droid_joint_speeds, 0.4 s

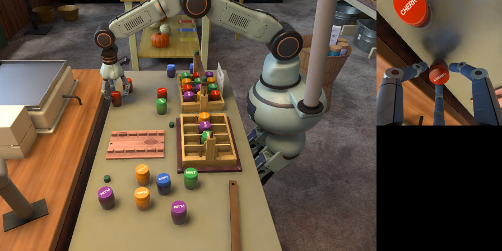R joints -2 52 57 0 63 -113, 641 19 53, 0 0 -100, -42 91 0, 49, tips 0 -35 146, 27 16 146, -27 15 146. Torso joints 268. Base. Camera 388 1062 715, -4 -78 -63, -100 4 1

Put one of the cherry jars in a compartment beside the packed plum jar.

[0.00, 0.01, 0.00, 0.00, 0.00, 0.00, 0.63, 0.000, 0.000, 0.003, 0.008, 0.003, 0.003, -0.008, 0.005, 0.003, 0.000, 0.000, 0.000, 0.000]
